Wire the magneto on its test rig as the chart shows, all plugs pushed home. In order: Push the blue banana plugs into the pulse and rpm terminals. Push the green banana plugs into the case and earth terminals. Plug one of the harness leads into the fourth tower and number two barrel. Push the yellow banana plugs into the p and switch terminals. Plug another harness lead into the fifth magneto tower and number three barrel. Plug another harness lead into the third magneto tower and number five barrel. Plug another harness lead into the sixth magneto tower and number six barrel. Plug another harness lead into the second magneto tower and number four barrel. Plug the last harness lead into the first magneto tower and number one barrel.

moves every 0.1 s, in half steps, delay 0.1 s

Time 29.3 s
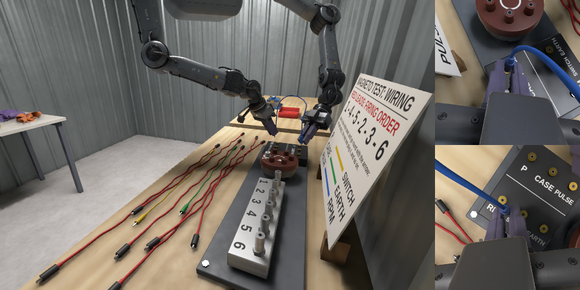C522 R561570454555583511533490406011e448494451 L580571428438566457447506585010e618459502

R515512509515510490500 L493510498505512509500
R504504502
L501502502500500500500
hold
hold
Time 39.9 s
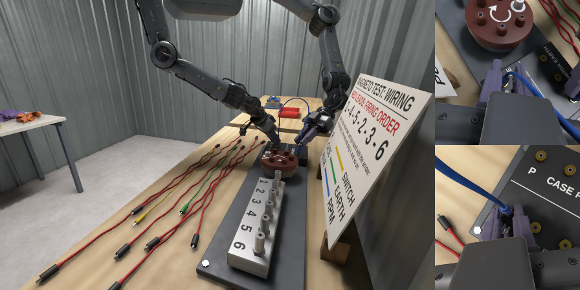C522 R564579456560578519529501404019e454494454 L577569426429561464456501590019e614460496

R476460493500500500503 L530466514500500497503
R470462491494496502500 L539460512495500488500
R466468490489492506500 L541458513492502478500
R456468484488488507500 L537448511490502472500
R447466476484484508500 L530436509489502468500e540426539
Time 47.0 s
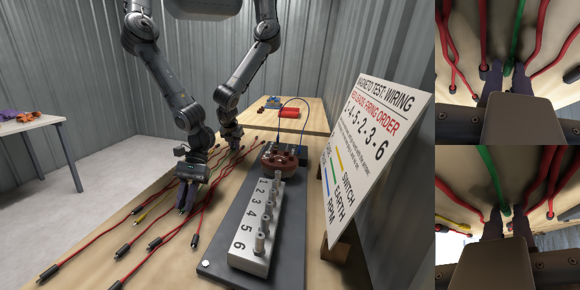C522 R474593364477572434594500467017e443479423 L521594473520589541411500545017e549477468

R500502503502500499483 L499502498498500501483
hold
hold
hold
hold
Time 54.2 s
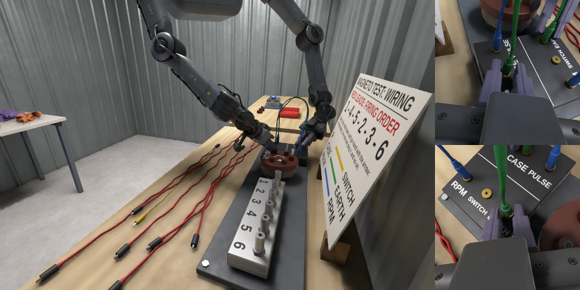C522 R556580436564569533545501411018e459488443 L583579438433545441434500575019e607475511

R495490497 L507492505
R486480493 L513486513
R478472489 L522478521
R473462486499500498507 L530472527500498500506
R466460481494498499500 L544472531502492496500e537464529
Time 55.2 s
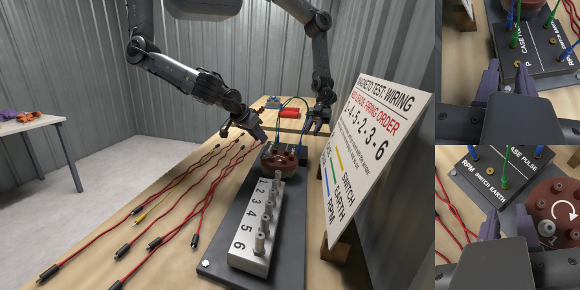C522 R542566428561574529550493414025e436491441 L598569451446552434424503565025e622458527

R420476460483488511500 L510480585511476478500
R420480457482488512500 L496482586512480477500
R419486455481488515500 L480486583515482477500
R418492456481488518500 L469490582518484478500
R416498455480488519500 L457496577519488476500
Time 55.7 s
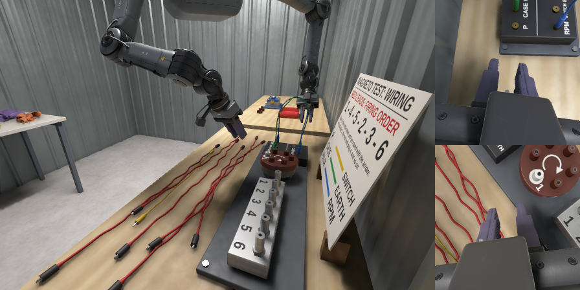C522 R518558415548586520562483423025e420486434 L601563476477570432413516546025e627442545

R416502455481488521500 L448500572521490475500e499492511
R418506454481490521500 L438504564522492477500
R421510454479490522500 L435506556525494477500
R420516457479490522500 L428510554528494480500
R422518455479492522500 L423514548529496482500
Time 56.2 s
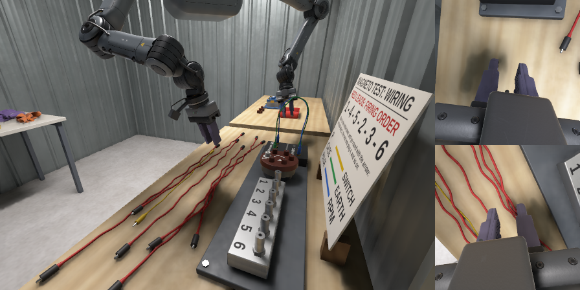C522 R495559403528596506573483434025e409479429 L586562496500585447414527543025e626441548

R423522454479492525500 L418518542530498483500
R426524454479494525500 L415520539531498485500
R429526458479494522500 L416522533531498485500e462584464
R427528459479494522500 L415524529531498487500e456584459
R432530458478496523500 L415526523534498491500
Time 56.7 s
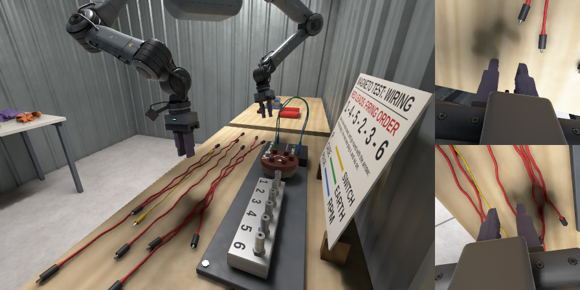C522 R474565390506599488581488442025e403474428 L563567507516595474417527549025e619460542

R436532460478496523500 L418528520535498492500
R442534465478496521500 L427526516532496495500
R446532466480498519500 L436526514530496496500
R453532468480498519500 L445528512532496497500
R456534469477498522500 L448532506533496502500
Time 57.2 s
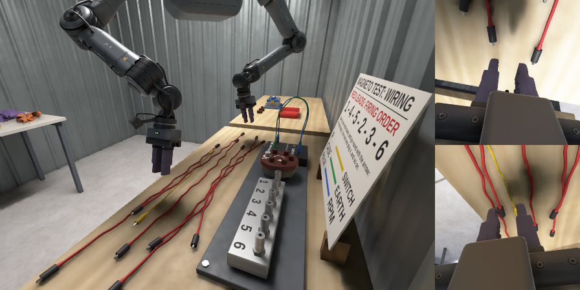C522 R456574380486594469585495447025e400473427 L541575513523597504417517554025e600479547

R463534474477500522500 L461534503533494502500
R472532479478500518500 L474532500533492502500
R486520486485498513500 L487522497521494501500
L494508499508498501500
R503502500
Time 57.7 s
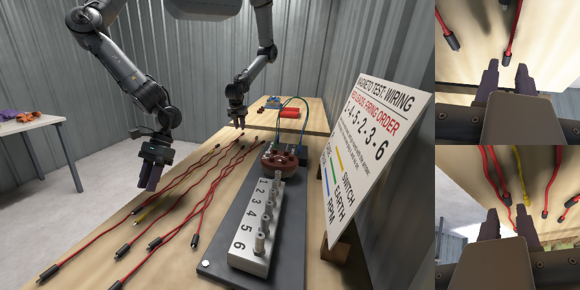C522 R447582373471582452586500449025e405474425 L531583514520592533415500552025e571490558

L502500499
R500500500500500500475
R493502485496500501500 L504504505503500497500
R484506461491500505500 L510506512508500494500
R477512449489502506500 L510510515509500492500
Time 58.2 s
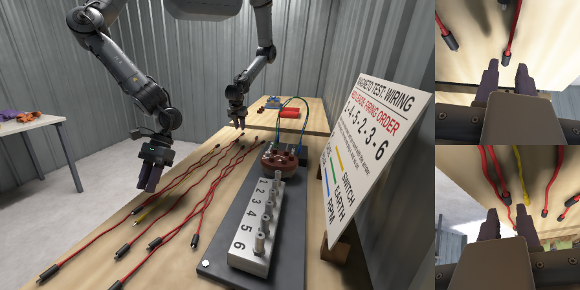C522 R446583372470581450586500449025e406474425 L532583514521591535415500552025e570490558

R479514450489502506500 L511514517511500494500
R480518457491500505500 L510518515509500495500
R484518461491500505500 L509520514506500495500
R485518469493500504500 L507522512506500495500
R488520473494500502500 L508522509506500498500
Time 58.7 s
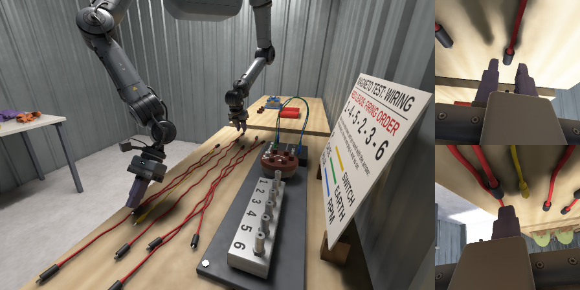C522 R440587359465575443585500448000e414475423 L535588519526587542415501552025e568491556

R490520482494500502500 L504520505504500499500
R498518491 L503518503
R499514498 L501516502
R499512498 L500512500
R493508504 L499508498
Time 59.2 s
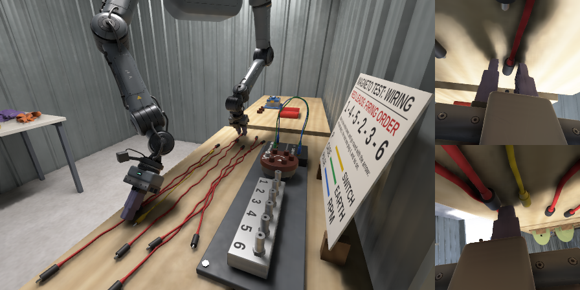C522 R439592354464572440585499448000e421478424 L536593520528585545415500552025e565493554

R488502510500500500520
R486500509
hold
R498500501
hold
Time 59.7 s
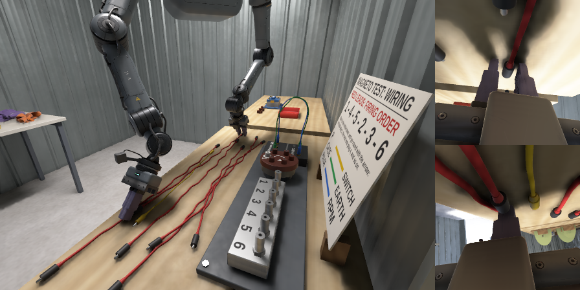C522 R437593356464572440585499448000e420479424 L536594520528585545415500552025e565493553

hold
hold
R502500506
R508500516
R516500526
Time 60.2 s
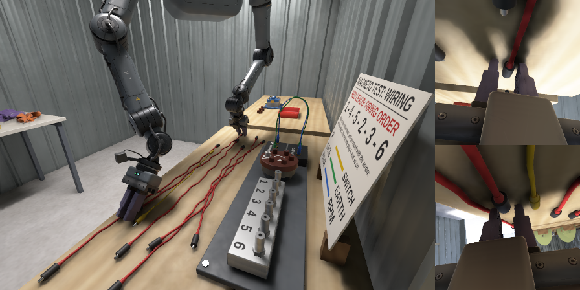C522 R437593356464572440585499448020e420479424 L536594520528585545415500552025e565493553

R520500530
R518502529
R515502524
R511502517
hold
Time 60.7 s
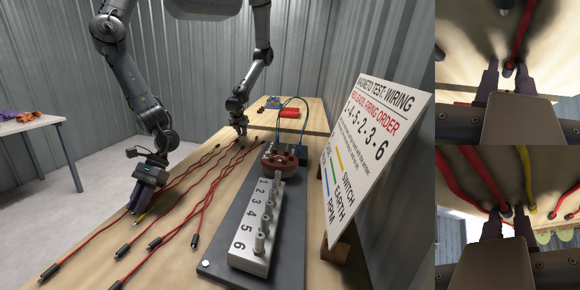C522 R441593363464571440585499448020e419479426 L536594520528585545415500552025e565493553

hold
R500502503502500499480 L500502500499500498475
hold
hold
hold
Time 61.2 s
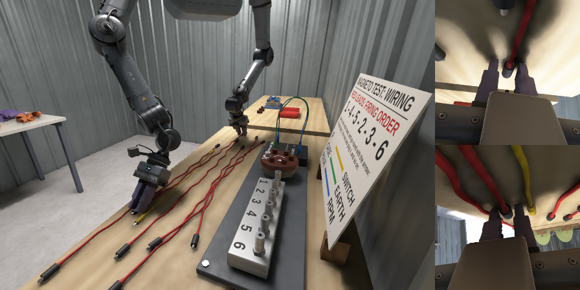C522 R442593364464572440585499448020e418479426 L536594520528585545415501552025e565493553

hold
hold
hold
hold
R504494499 L503496500
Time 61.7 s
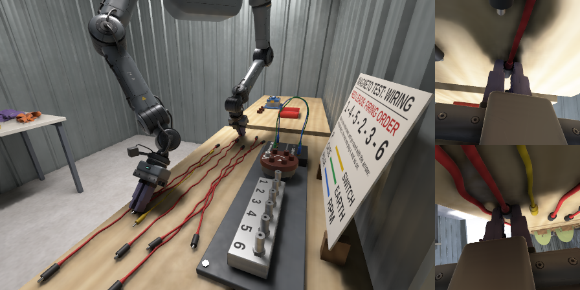C522 R441593364464572440585500448013e418479426 L535594520528585545415500552013e565493553

R504486499 L503486500
R500476497 L500476500
R499468498502500499500 L497468497498498501500
R506466498506508492500 L491460486490490503500
R512466495513514484500 L480454472478480505500
